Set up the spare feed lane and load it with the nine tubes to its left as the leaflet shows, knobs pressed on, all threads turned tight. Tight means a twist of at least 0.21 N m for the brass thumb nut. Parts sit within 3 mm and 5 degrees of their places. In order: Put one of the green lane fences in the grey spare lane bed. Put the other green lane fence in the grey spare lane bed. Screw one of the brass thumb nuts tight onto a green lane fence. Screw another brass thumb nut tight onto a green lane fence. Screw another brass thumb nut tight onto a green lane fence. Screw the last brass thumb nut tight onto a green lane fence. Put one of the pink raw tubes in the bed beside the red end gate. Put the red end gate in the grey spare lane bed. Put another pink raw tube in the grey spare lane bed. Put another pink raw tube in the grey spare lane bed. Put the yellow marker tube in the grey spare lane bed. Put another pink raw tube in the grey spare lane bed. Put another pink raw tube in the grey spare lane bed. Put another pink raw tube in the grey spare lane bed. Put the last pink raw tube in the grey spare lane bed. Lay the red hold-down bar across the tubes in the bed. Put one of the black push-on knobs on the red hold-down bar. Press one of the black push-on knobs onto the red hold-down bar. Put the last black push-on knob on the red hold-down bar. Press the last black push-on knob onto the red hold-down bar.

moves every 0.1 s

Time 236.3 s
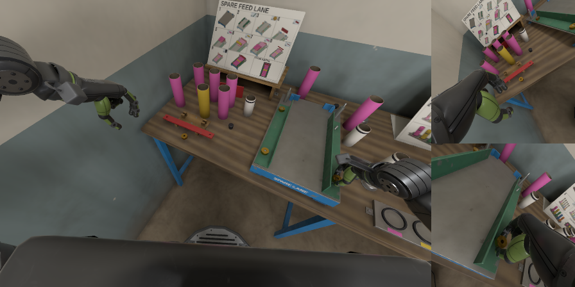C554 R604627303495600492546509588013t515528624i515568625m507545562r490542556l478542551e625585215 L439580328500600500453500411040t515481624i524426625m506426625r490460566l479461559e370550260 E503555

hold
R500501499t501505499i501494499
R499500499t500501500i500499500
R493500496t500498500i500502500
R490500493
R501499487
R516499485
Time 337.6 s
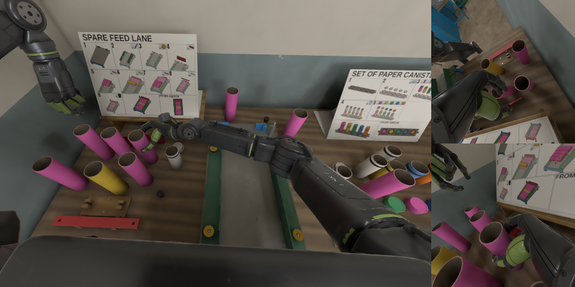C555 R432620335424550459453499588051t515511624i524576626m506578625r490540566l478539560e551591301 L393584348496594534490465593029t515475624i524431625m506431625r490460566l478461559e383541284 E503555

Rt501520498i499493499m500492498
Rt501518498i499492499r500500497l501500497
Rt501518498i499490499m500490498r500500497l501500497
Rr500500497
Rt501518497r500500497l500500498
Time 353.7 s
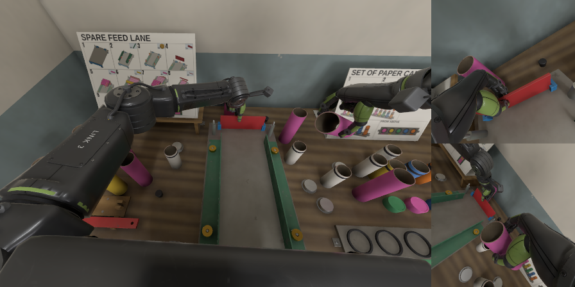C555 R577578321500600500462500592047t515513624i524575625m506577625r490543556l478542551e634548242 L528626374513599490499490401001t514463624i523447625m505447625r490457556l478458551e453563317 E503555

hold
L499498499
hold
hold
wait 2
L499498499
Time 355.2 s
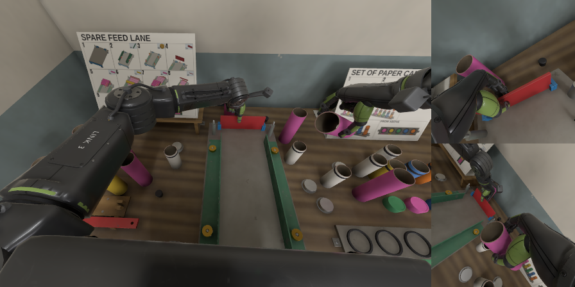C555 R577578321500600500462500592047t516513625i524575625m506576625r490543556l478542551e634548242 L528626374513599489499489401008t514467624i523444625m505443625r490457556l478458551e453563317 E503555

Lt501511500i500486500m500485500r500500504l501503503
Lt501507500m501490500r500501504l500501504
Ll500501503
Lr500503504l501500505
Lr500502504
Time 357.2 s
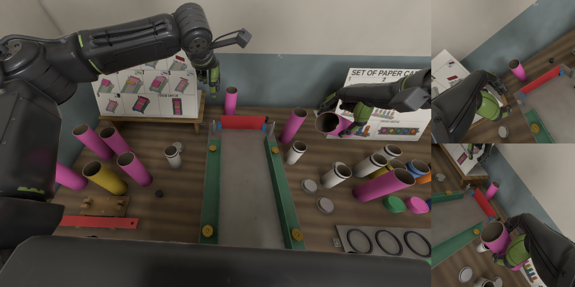C555 R577578321500600500462500592047t515513624i524575625m506576625r490543556l478542551e635548242 L498581359510599489491489401030t515476624i523431625m506431625r490460566l479461560e421540314 E503555

L453496470499505501500
L453498470499506501500
L453499471500507502500
L452500471501509502500e454504467
L451500472502512502500e455502461
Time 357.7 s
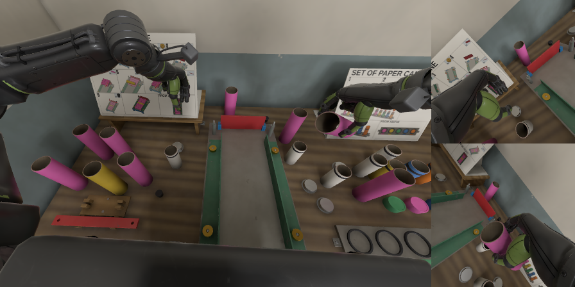C555 R578578321500600500462500592047t515513624i524575625m506576625r490543556l478542551e635548242 L475580346506599489480491402030t515476624i523431625m506431625r490460566l479461560e395542300 E503555

L451498473503514502500e457504456
L451497475505514502500
L451497475505513502500
L451496475505511501500
L457496478504508501500
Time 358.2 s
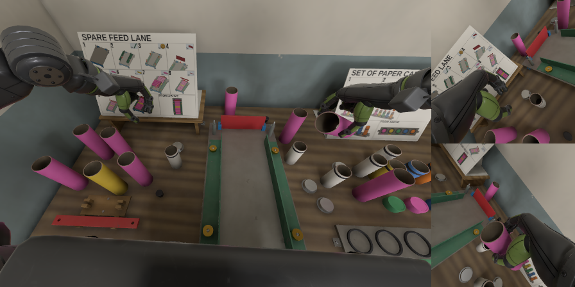C554 R578578321500600500462500592047t515513624i524575625m506576625r490543556l478542551e635548242 L446579332501600499456499410030t515476624i523431625m506431625r490460566l479461560e374546271 E503555

L466496483502505501500
L479497489
L492498495
L499499499
hold
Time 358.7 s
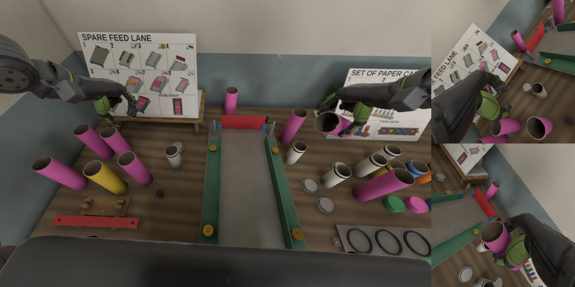C554 R578578322500600500462500592047t515513624i524575625m506576625r490543556l478542551e635548243 L439578328500600500454500411030t515476624i523431625m506431625r490460566l479461560e370547259 E503555

hold
hold
hold
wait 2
R499486499
R495473501499501499500
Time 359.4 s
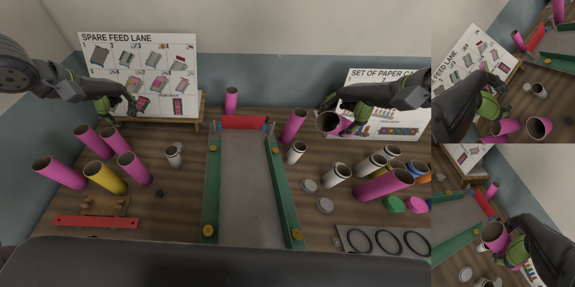C554 R577576322500600500462500592047t515513624i524575625m506576625r490543556l478542551e635548244 L439578328500600500454500411030t515476624i523431625m506431625r490460566l479461560e370547259 E503555

R481469508496504497500
R466473515493507494500
R457485521492508491500
R453499524494509490500e465482569
R454512523498509490500
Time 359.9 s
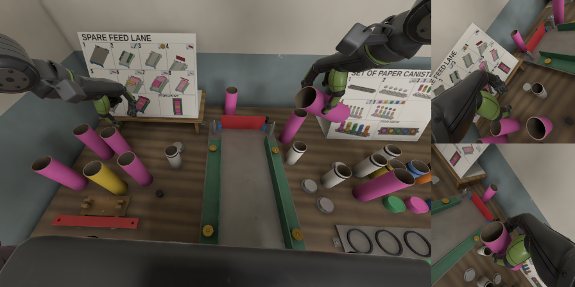C555 R560566330511599488474514596047t515513624i524575625m506576625r490543556l478542551e624541275 L439579328500600500454500411030t515476624i523431625m506431625r490460566l479461560e370547259 E503555

R458521521501509489500
R462528519503508489500 L501498497
R465532519506507489500
R467535520507506489500
R468536520508505489500
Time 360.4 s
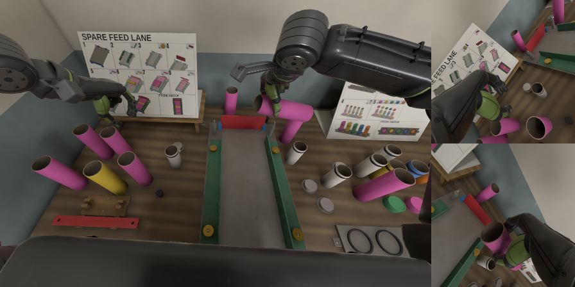C555 R540582342530595491492512599047t515513624i524575625m506576625r490543556l478542551e601541299 L439578328500600500454500411030t515476624i523431625m506431625r490460566l479461560e370547259 E503555

R470537520510504490500e458511526
R472538519511504490500e458514522
R474540519511504490500e456516519
R475542518511503490500 Le500500500
R479543515510503490500
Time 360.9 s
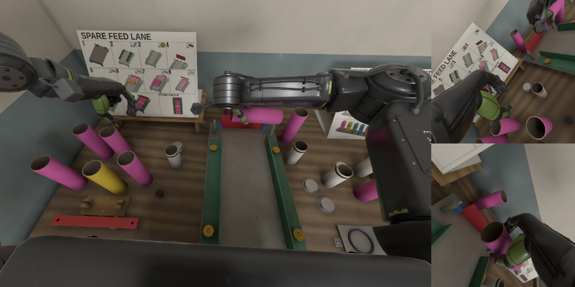C555 R525603353548588506500494600047t515513624i524575625m506576625r490543556l478542551e577548311 L439578328500600500454500411030t515476624i523431625m506431625r490460566l479461560e370547259 E503555

R484544511509503492500
R492539505506502495500
R498529500503501497500
R501516498
hold
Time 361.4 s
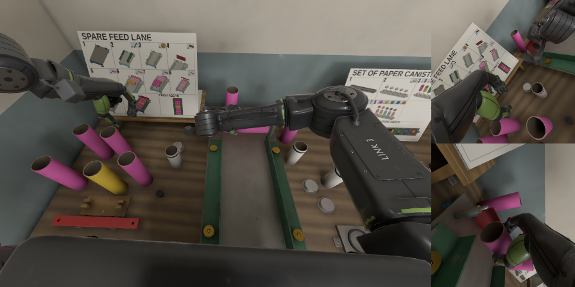C555 R520621356556582512503484599047t515513624i524575625m506576625r490543556l478542551e565560312 L439578328500600500454500411030t515476624i523431625m506431625r490460566l479461560e371547259 E503555

hold
hold
Rt500518497i498491498m501491497
hold
R503499499
R503500499
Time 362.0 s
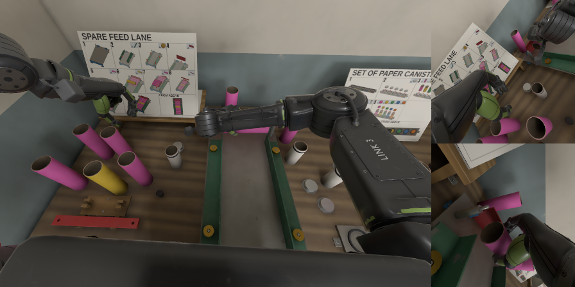C555 R520621356556582512503484599047t515513624i523575625m507576625r490543556l478542551e565560312 L439578328500600500454500411030t515476624i523431625m506431625r490460566l479461560e371547259 E503555

hold
R501499499
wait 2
R501498500
R500498501501502500500
R500499501501503500500
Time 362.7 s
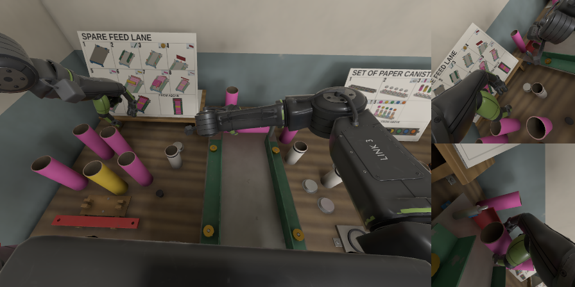C555 R520621357556582511504483599047t514513624i523575625m507576625r490543556l478542551e565560312 L439578328500600500454500411030t515476624i523431625m506431625r490460566l479461560e370547259 E503555

R500502500500502500500
R501504499
R501505498
R501505498
R501505498
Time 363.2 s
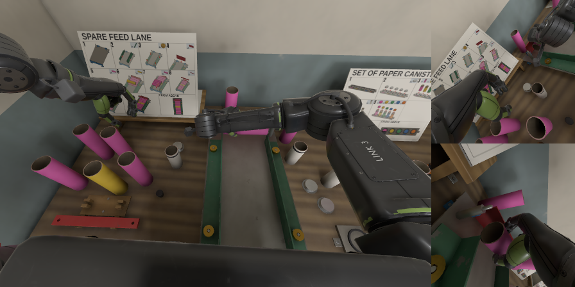C555 R520623357556582510505484599047t514513624i523575625m507576625r490543556l478542551e564562312 L439578328500600500454500411030t515476624i523431625m506431625r490460566l479461560e370547259 E503555

R501504499
R501504499
R501504499
R501505498t502519497i500492499m499492498
R500505498
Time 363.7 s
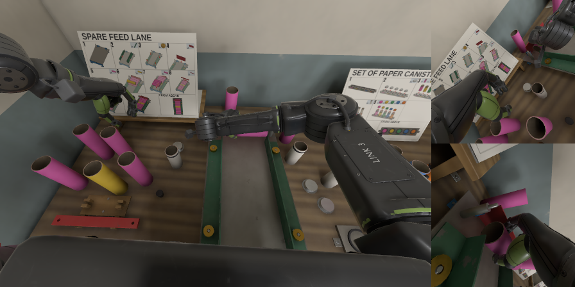C555 R520626357556582510506484599047t515513624i524575625m507576625r490543556l478542551e564564312 L439578328500600500454500411030t515476624i523431625m506431625r490460566l479461560e370547259 E503555

R500504499
R501504499
R501505498e497500500
R501505498
R501504499
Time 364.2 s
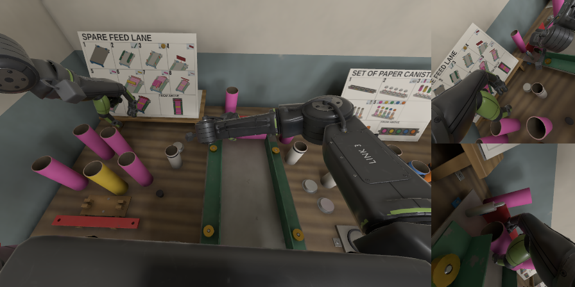C555 R520630356556582510505484599047t515513624i524575625m506576625r490543556l478542551e563565312 L439578328500600500454500411030t515476624i523431625m506431625r490460566l479461560e370547259 E503555

R501504499
R501504498
R501505498
R501505498
R501504499
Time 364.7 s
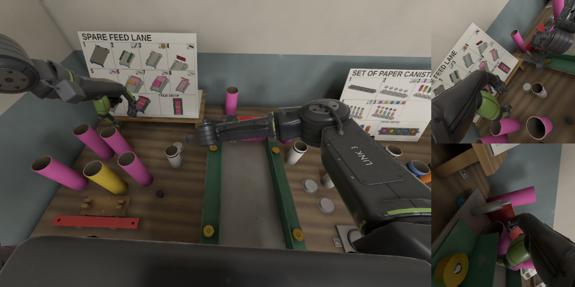C555 R520633356556582510506484599047t515513624i524575625m506576625r490543556l478542551e562567311 L439578328500600500454500411030t515476624i523431625m506431625r490460566l479461560e370547259 E503555

R501502499
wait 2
R501499499t500517498i499492499
Rt500507499i499497499m500496499
Rt500499500i500501500m500501500
Rt500498500i500503500m500503500
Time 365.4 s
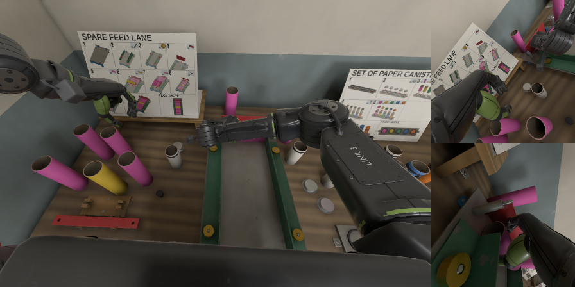C555 R520634356556582510505484599049t515512624i524576625m506577625r490543556l478542551e562568311 L439578328500600500454500411030t515476624i523431625m506431625r490460566l479461560e370547259 E503555

Rt500496500i500504500m500504500
Rt500489500i500515500m500513500r500499502l500499501
Rt500486500i500517500m500516500r500498506l501498505
Rt500491500r500499504l500499503
Rr500497504l501498505
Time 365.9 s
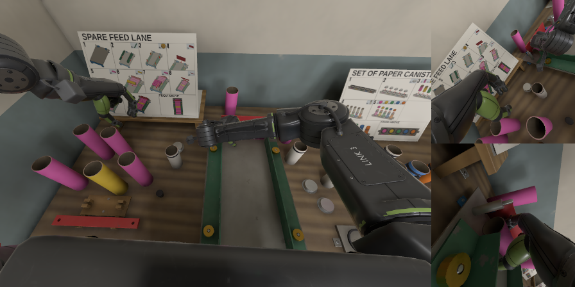C555 R520634356556582510505484599078t515499624i524593625m507593625r490541560l478540554e562568311 L439578328500600500454500411030t515476624i523431625m506431625r490460566l479461560e370547259 E503555

Rr500498504l500499504
hold
Rl500500502
Rr500501502
R501489500l501500501
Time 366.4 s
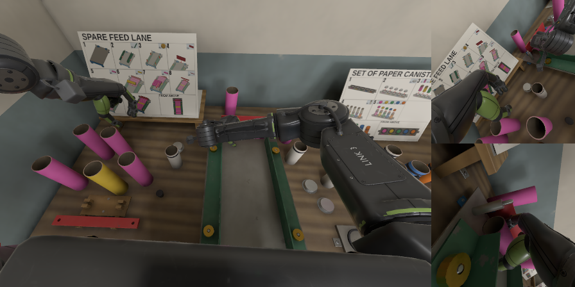C555 R520634356556582510505484599082t515498624i524595625m507595625r490540565l478539559e562568311 L439578328500600500454500411030t515476624i523431625m506431625r490460566l479461560e370547259 E503555

R501476501
R502465502501501503500
R503459503502501508500e516477502
R505461504503502512500e522479500
R507469505505502516500e526487497
